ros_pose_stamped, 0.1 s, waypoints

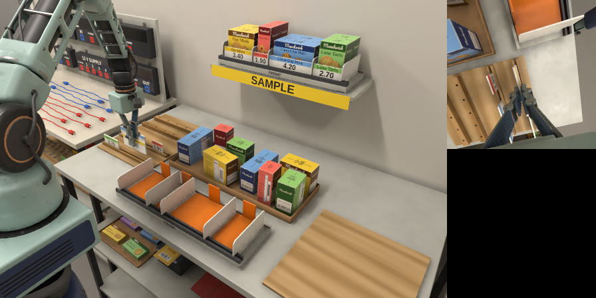R 486 297 92, 0 1 -100, -100 -1 0, 3. Base. Camera -111 -559 665, 67 52 -52, 61 -79 -1
pose: {position: {x: 0.4863, y: 0.2972, z: 0.0919}, orientation: {x: -0.710, y: 0.705, z: 0.006, w: 0.004}}
gripper: {position: 0.0030}
base: {forward: 0.0000, left: 0.0000, turn_left: 0.000}

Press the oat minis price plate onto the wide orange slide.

pose: {position: {x: 0.4765, y: 0.2867, z: 0.1159}, orientation: {x: -0.710, y: 0.704, z: 0.001, w: -0.004}}
gripper: {position: 0.0000}
base: {forward: 0.0001, left: -0.0002, turn_left: 0.000}
